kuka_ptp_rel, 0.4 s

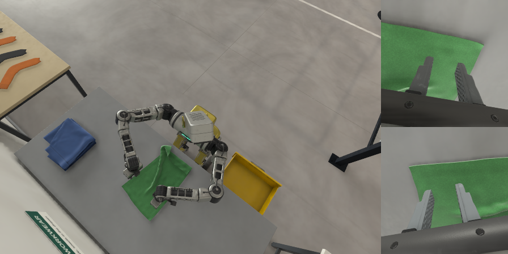R joints 114 31 -101 93 98 -86 -24, 501 -121 905, 22 -2 -97, -97 9 -22, 34. L joints 110 28 -97 85 96 -87 -35, 527 115 904, 22 0 -98, 98 -2 22, 34. Torso joints 240. Base. Camera 532 267 2217, -37 -21 -91, -61 79 6

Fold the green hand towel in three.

R: PTP_REL {A1 -4.66, A2 -2.17, A3 -1.70, A4 -7.60, A5 -6.25, A6 4.78, A7 -3.06}
L: PTP_REL {A1 -5.08, A2 -4.91, A3 -1.00, A4 -11.66, A5 -5.44, A6 5.50, A7 -6.16}
